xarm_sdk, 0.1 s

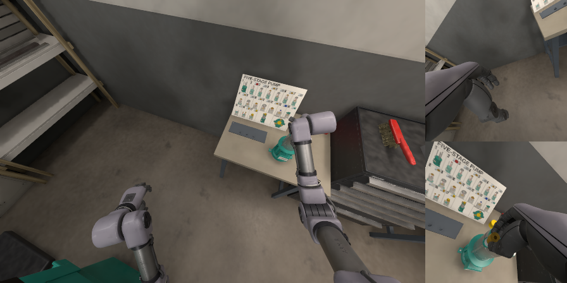R 554 -473 1058, 2 0 -100, 76 -65 2, 17, tips 15 30 124, 22 63 125, 5 62 125, -12 43 56, -28 40 51. L 345 262 984, -1 6 -100, -100 2 1, 60, tips 15 -10 125, 24 -84 126, 5 -84 125, -14 -85 122, -36 -84 109. Base. Camera 225 -10 1643, 48 -7 -87, -14 -99 0
right.set_servo_cartesian([554.3, -473.2, 1058.1, 178.9, -0.7, 49.4])
right.set_gripper_position(154)
right.move_thumb(15.0, 30.2, 124.2)
right.move_index(21.9, 62.7, 124.7)
right.move_middle(5.0, 62.4, 125.2)
right.move_ring(-11.8, 42.9, 55.9)
right.move_little(-27.8, 40.2, 50.6)
left.set_servo_cartesian([345.4, 261.5, 983.8, 179.2, 3.2, -91.2])
left.set_gripper_position(527)
left.move_thumb(15.2, -9.7, 124.7)
left.move_index(23.9, -84.2, 125.8)
left.move_middle(5.0, -84.2, 125.1)
left.move_ring(-14.2, -84.8, 121.6)
left.move_little(-35.9, -84.3, 109.4)
base.move(0.0, 0.0, 0.0)

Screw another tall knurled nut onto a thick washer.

right.set_servo_cartesian([555.2, -473.4, 1058.1, 178.9, -0.7, 27.9])
right.set_gripper_position(16)
right.move_thumb(18.0, 62.2, 111.2)
right.move_index(20.9, 47.7, 119.7)
right.move_middle(5.0, 46.4, 118.2)
right.move_ring(-11.7, 43.0, 56.0)
right.move_little(-27.6, 40.3, 50.5)
left.set_servo_cartesian([345.9, 262.2, 984.1, 179.2, 3.2, -91.2])
left.set_gripper_position(529)
left.move_thumb(15.3, -9.4, 124.7)
left.move_index(23.6, -84.4, 125.8)
left.move_ring(-14.4, -84.6, 121.6)
left.move_little(-35.5, -84.4, 109.4)
base.move(0.2, 0.0, 0.0)
